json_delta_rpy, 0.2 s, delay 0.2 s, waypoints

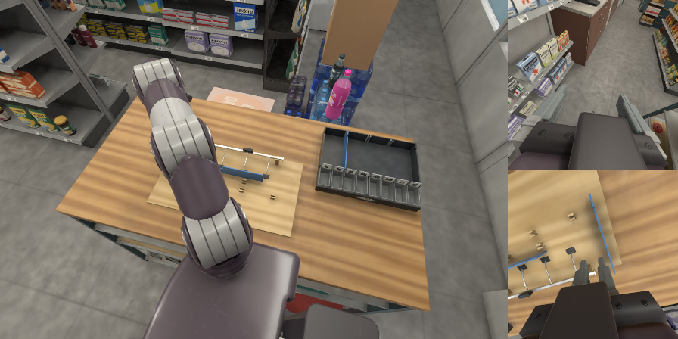R 382 -567 983, -1 6 -100, 99 -15 -2, 20. L 337 411 1183, 85 18 -50, 21 -98 0, 94. Base. Head -75 58. Camera -41 -67 1719, 13 -51 -85, -97 -26 0

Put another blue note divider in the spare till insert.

{"right": {"position": {"x": 33.9, "y": 7.3, "z": -25.6}, "rotation": {"roll": 0.8, "pitch": -1.2, "yaw": 9.1}}, "left": {"position": {"x": 0.6, "y": -0.1, "z": -0.1}, "rotation": {"roll": 0.0, "pitch": -0.1, "yaw": 0.0}}, "base": {"forward": 0.3, "left": 0.0, "turn_left": 0.0}, "head": {"pan": 0.6, "tilt": 0.0}}
